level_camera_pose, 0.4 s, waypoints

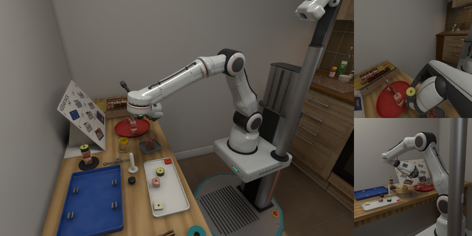R -185 464 872, -50 73 47, 68 0 73, 16, tips 21 40 177, 21 92 178, 10 64 89, -14 61 80, -31 59 72. Base. Camera 1481, 0 48 87, 100 0 0
R454616468450573547568500573016t500500500i500500500m500500500r500500500l500500500 B500500500

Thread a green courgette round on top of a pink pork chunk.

R447612482452572550572500569001t501510498i501490498l501500500
